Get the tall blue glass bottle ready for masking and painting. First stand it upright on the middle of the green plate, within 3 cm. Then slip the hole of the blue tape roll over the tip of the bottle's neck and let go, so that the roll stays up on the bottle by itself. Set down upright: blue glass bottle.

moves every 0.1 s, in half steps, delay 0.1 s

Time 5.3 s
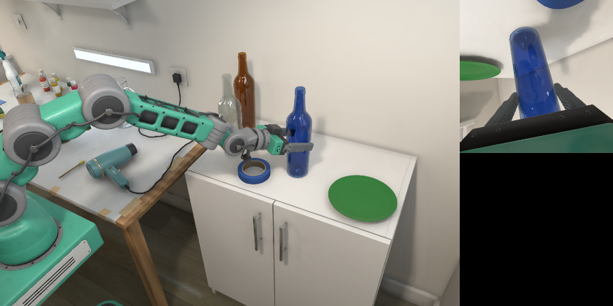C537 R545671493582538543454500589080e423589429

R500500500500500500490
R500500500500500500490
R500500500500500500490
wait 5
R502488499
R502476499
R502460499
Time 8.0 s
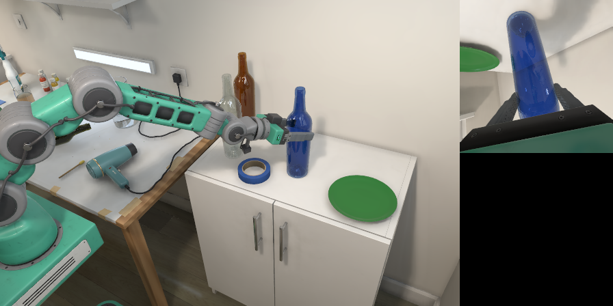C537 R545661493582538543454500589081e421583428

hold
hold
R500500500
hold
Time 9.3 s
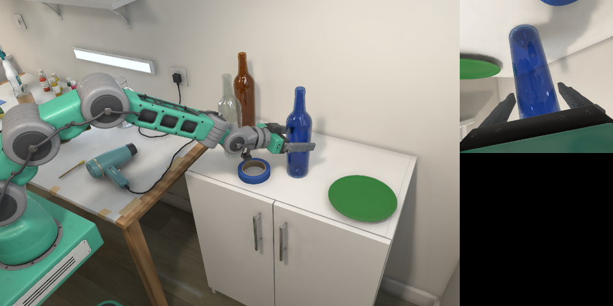C537 R545670493582538543454500589100e423589429

hold
R499502498500500500460
R500500500500500500460
R500502500500500500460
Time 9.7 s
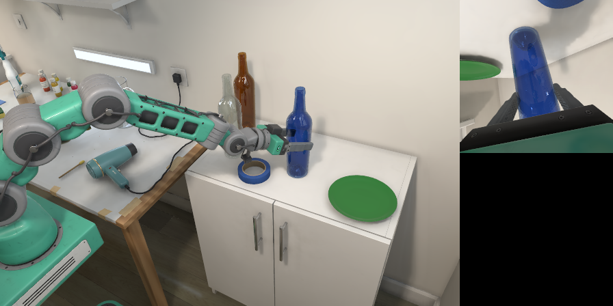C537 R545671493582538543454500589079e423589429

R500500500500500500490
R500500500500500500490
R500500500500500500490
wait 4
R500490500
R500478500
R502462499
R502448499
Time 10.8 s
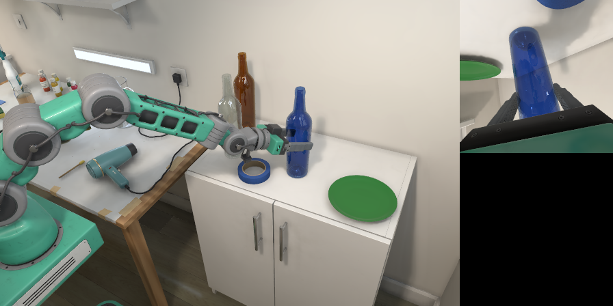C537 R545669493582538543454500589079e423587429

R500452500
R500466500
R500480500
hold
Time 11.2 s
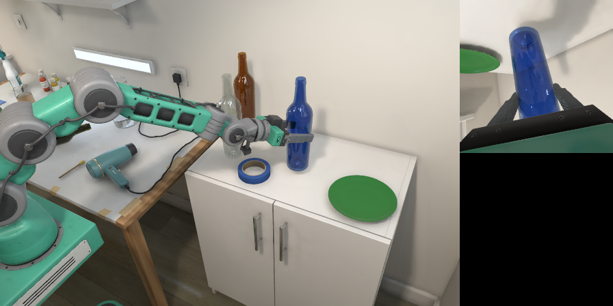C537 R545662493582538543454500589079e421583428

hold
hold
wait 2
R512496489502502499500
R529496478502506499500
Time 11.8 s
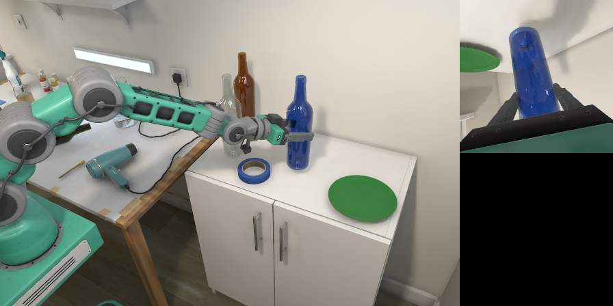C537 R545662493582538543454500589079e421584428

R545498462502508499500
R555498455499508498500
R563498444499510498500
R570496435500512500500
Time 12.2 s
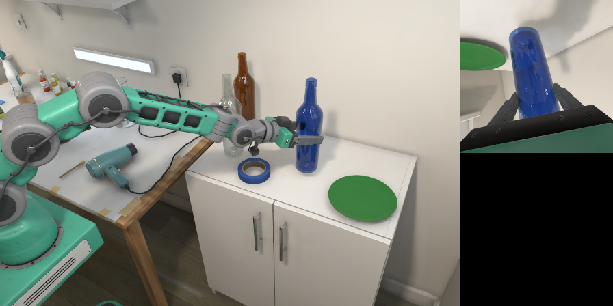C537 R555662486584538539458500591079e426589426

R569500434500512500500
R568500432502512499500
R566502428501512497500
R564502429501512497500
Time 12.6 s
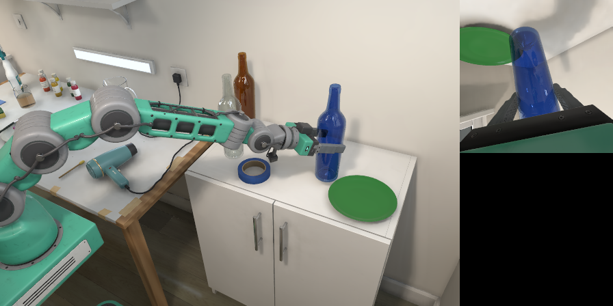C537 R569662473587538532466500594079e432597422

R560504429499512498500
R555504434500510500500
R544506442500508500500
R537506451500508500500
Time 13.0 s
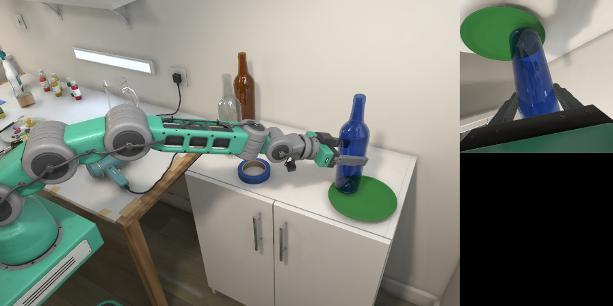C537 R580664461589538526472500596079e436605419

R527506465501506497500
R518506474501504497500
hold
R502498495
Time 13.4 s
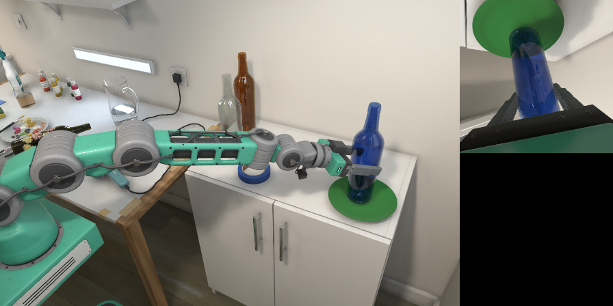C537 R587666452590537522476500597079e438614416

hold
hold
hold
R498500501
R500504500
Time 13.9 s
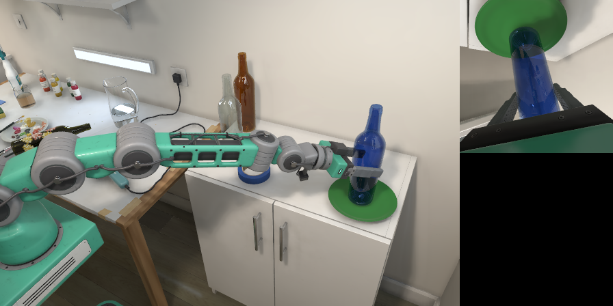C537 R587666452590537522476500597079e438614416

R500508500
R500508500
R498508501
R498508501
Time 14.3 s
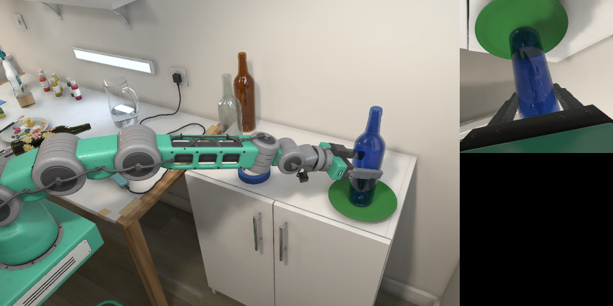C537 R587668452590537522476500597079e439616416

R500508500
R500506500
R500512500
R500498500
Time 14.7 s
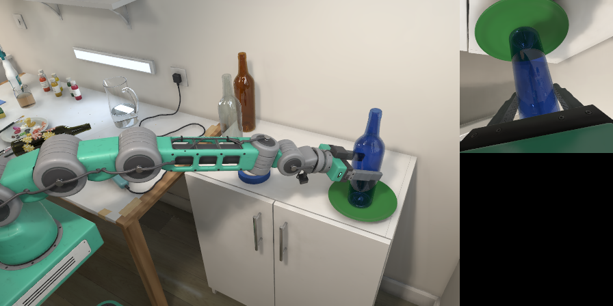C537 R587669452590537522476500597079e439617416

R497498499
hold
hold
hold
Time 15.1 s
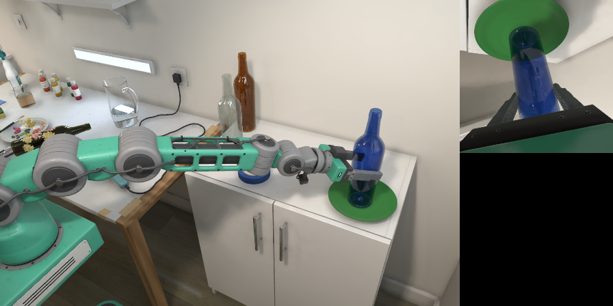C537 R587669452590537522476500597079e439617416

R500498500
R500500500500500500532
hold
hold
hold
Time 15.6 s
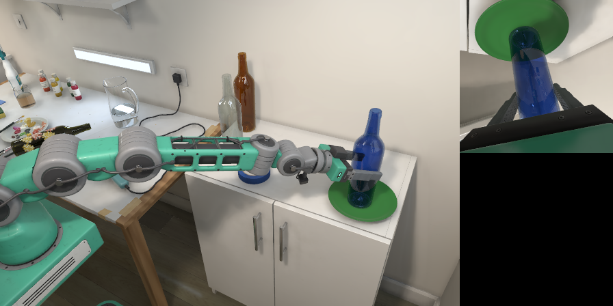C537 R587669452590537522476500597079e439617416

hold
hold
hold
hold
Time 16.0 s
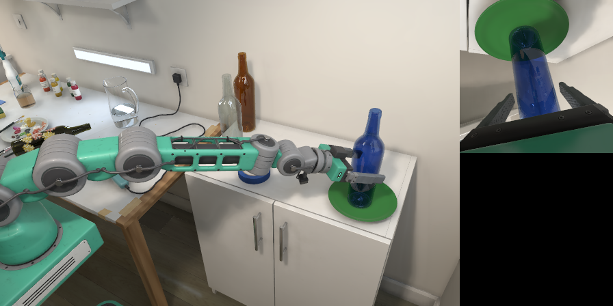C537 R587669452590537522476500597110e439617416

R500500500
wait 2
R478500496
R453500493
R422500494499498503500
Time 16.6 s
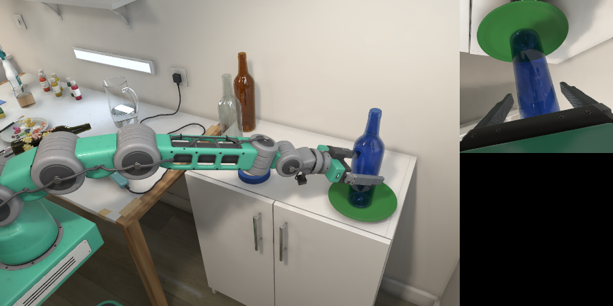C537 R584670452590537522476500597110e438615416

R402506500500498504490
R388510510498496505500
R384512521498494505471
R383518531498492508500
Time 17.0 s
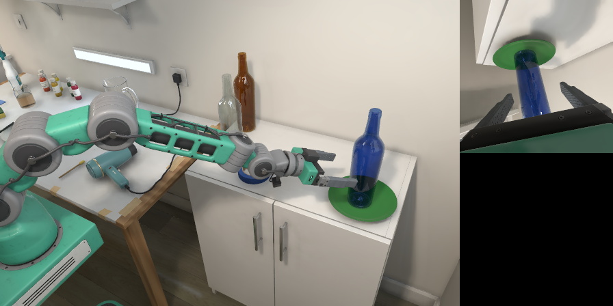C537 R562671453589539524474500596107e428589416

R387522540498490510460
R389524548497488511464
R392524553497486511461
R393528559495486512500
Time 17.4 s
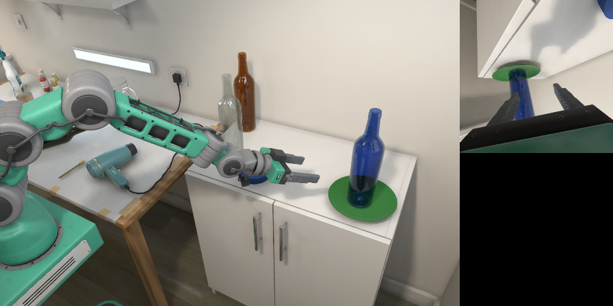C537 R540675461584545530467500594071e420579418

R395530563496484514500
R401532564496484514500
R404530563495484512500
R415528557495486512500
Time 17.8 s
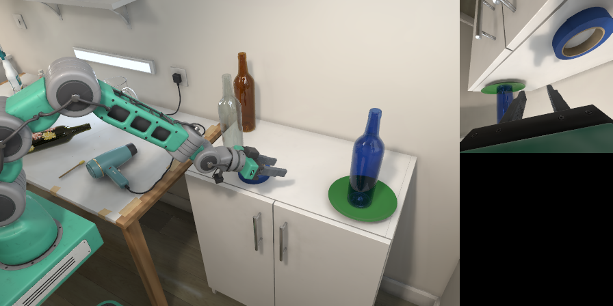C537 R522680472577552536458500591050e414575421

R430524547494488510500
R446520535496490509500
R462514527497492506500
R479508516
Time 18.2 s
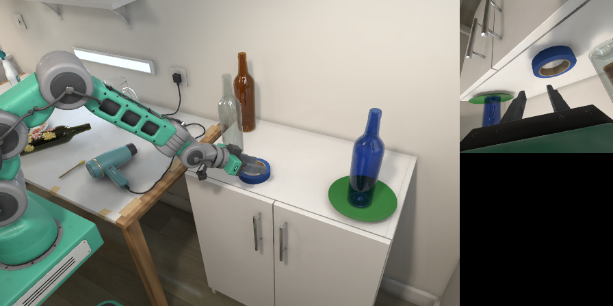C537 R508684480571558540451500587050e410572424

R492504506
hold
hold
R510516506
R521534514
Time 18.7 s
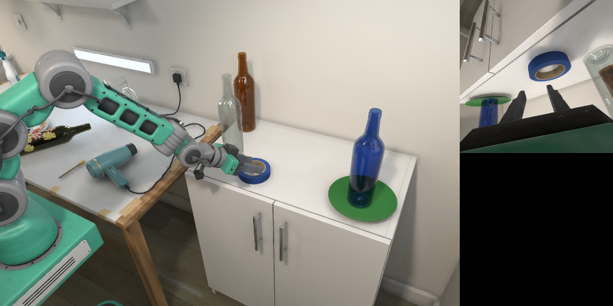C537 R507685482570559540450500587050e409573425

R527552517
R526554515
R518548508
R512536505500498500460
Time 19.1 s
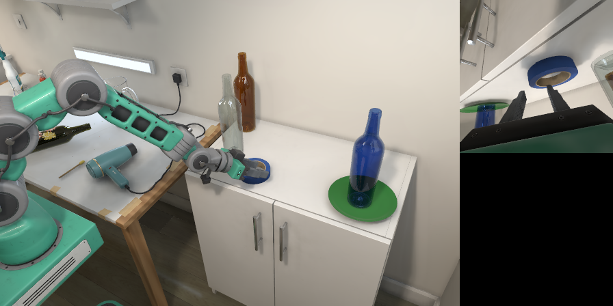C537 R511694484570559540450500587050e414580428

R504520503500498500460
R501510502500500500460
R501502502
hold
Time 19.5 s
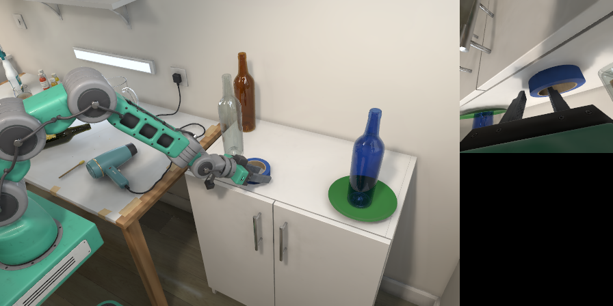C537 R513699485570559540450500587046e417584430

R500498500500500500460
hold
R500500500
hold
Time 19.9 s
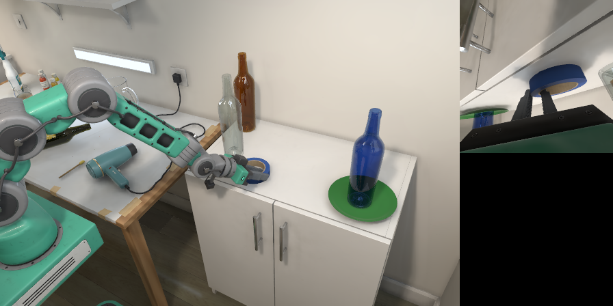C537 R513699485570559540450500587021e417584430

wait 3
R508476498502500499500
R518450495502502499500
R531418490503504496500
R534408487503504496500
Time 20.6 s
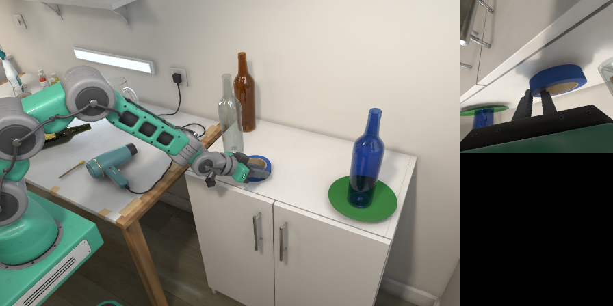C537 R515695485570558540450500587021e416582428

R542396485502506495500
R545390483503506494500
R547392482504506495500
R549394481504506495500
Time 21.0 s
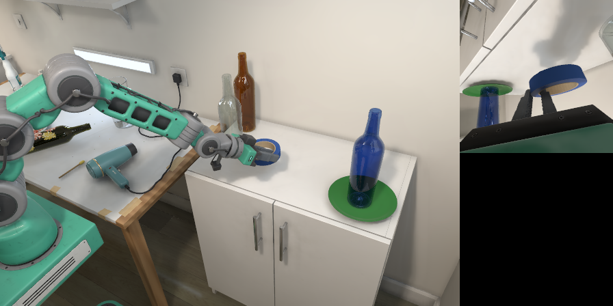C537 R523672482574555539454500589021e411571423

R552396479502508495500
R553398476502508495500
R558398473503508494500
R561398470503508494500
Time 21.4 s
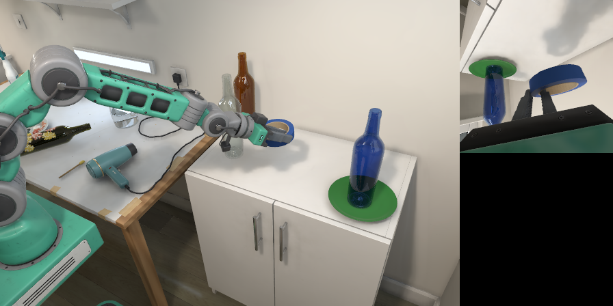C537 R532654478577552536458500591021e409567420

R563406466503508494500
R565408465503508494500
R570412458502510492500
R571418455501510493500
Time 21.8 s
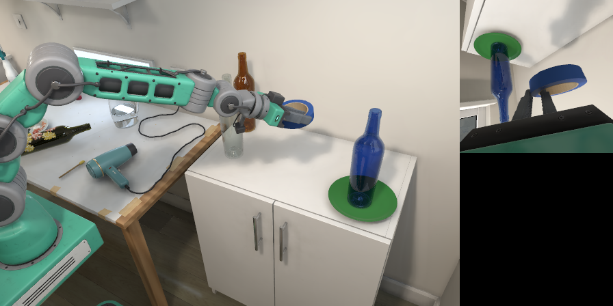C537 R545635472581548533463500593021e410566417

R576424450503510494500
R580430446503510494500
R585440439502512492500
R583452435501512493500
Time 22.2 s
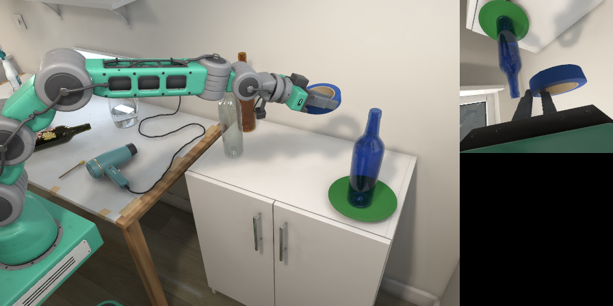C537 R563618460586544527470500595021e418571414

R584460432502512492500
R582470429503512494500
R573482434502512495500
R560490443500510496500
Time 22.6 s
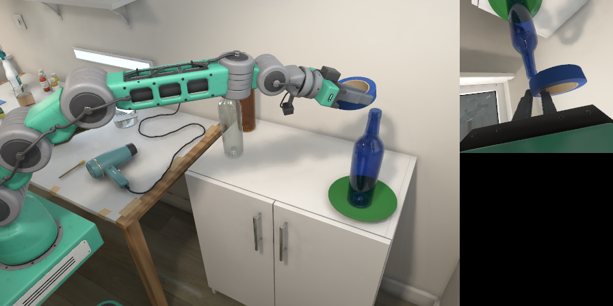C537 R579611447589540521478499598021e429583412

R544496456500508496500
R533498469
R519500481501502497500
hold
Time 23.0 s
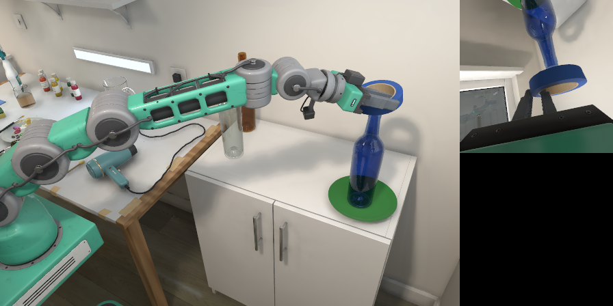C537 R587610439591539516482500598021e434592411

hold
hold
R501500502
hold
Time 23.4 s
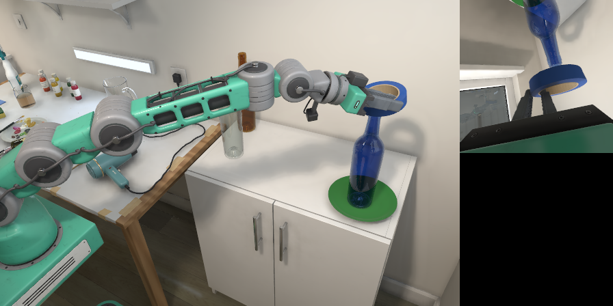C537 R588610438591538516482500598021e435593411

hold
R498514501
R497530499501500502500
R497546499500500504500
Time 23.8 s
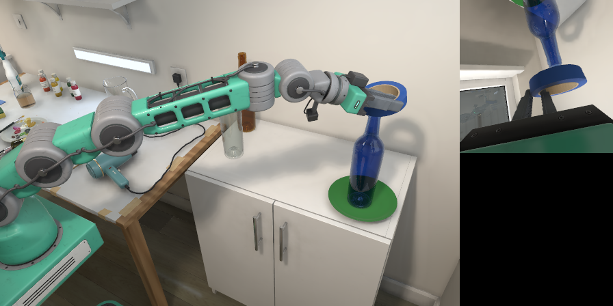C537 R588612438591538516482500598021e435593411

R500554500498500505500
R500560500499500507500
R500560500499500507500
R498558501499500507500
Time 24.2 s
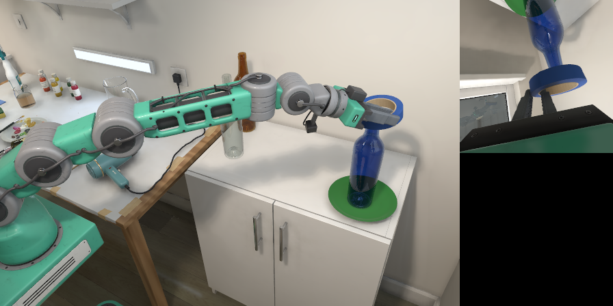C537 R588621438590541516482500598021e435595411

R498556501499500507500
R497554504499500507500
R498546501499500507500
R498536501498500505500
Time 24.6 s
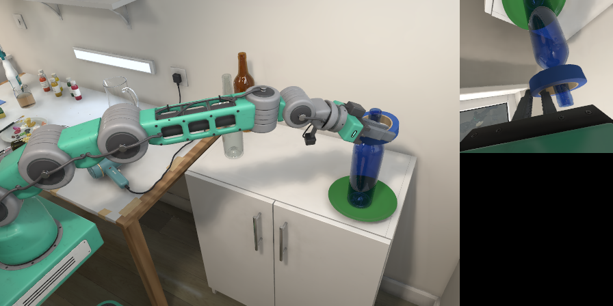C537 R588634439587546516482500598021e437600411

R498528501500500504500
R498514501
hold
hold
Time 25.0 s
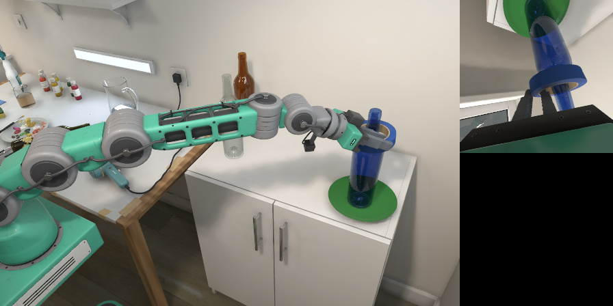C537 R588639439586549516482500598021e438602411

hold
R500500500498500501516
hold
R500500500500500500500
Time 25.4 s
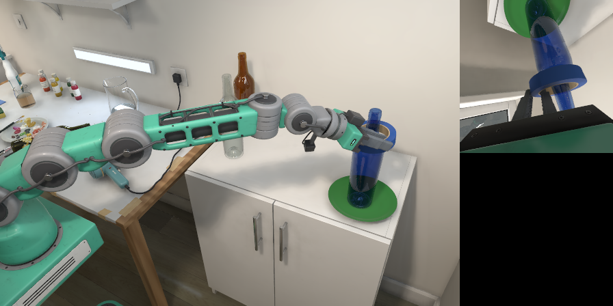C537 R588639439586549515482500598021e438603412

hold
hold
hold
hold
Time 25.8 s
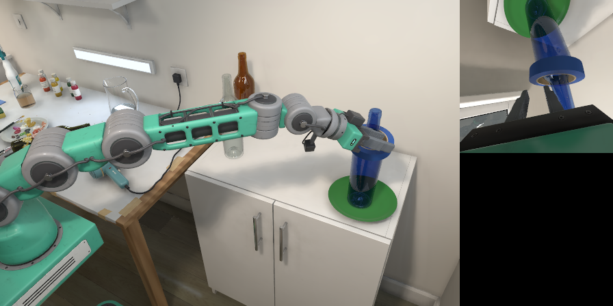C537 R588639439586549515482500598037e438602411

R499500498
R498498496
R489488492
R475476491
R452464487
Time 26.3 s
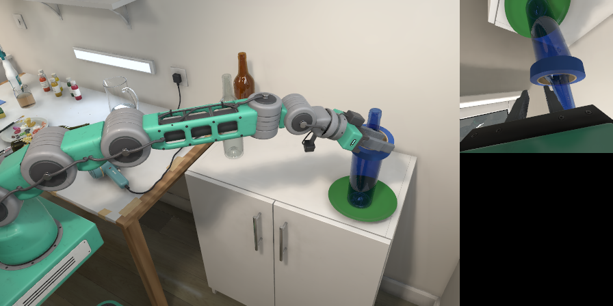C537 R587638438586549515482500598037e436596411

R432460484500502500500
R416458479
R409458478
R412462479
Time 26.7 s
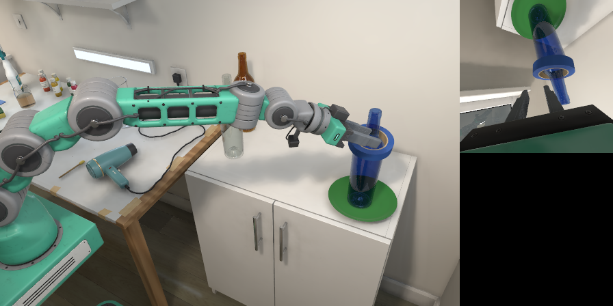C537 R573630434587548515483500599037e422574408

R420468482499500503540
R430474483499502503540
R442478485499502503540
R456484490501500502540
